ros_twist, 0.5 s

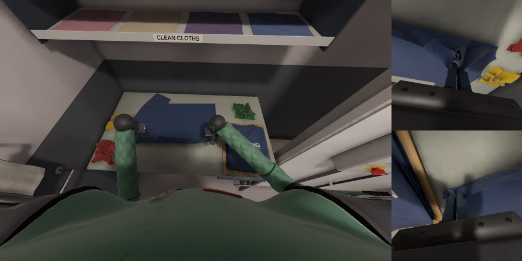R 545 -113 895, 12 0 -99, 0 100 0, 4. L 542 331 969, 32 0 -95, 0 100 0, 4. Base. Head 0 58. Camera 126 -1 1664, 53 0 -85, 0 -100 0

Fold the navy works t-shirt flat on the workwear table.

right_twist: {linear: {x: 0.059, y: 0.000, z: -0.013}, angular: {x: -0.01, y: 0.35, z: 0.00}}
right_gripper: {position: 0.006}
left_twist: {linear: {x: 0.122, y: 0.001, z: -0.028}, angular: {x: 0.00, y: 0.31, z: -0.02}}
left_gripper: {position: 0.006}
cmd_vel: {linear: {x: 0.000, y: 0.000}, angular: {z: 0.000}}
head: {pan: 0.00, tilt: 0.00}
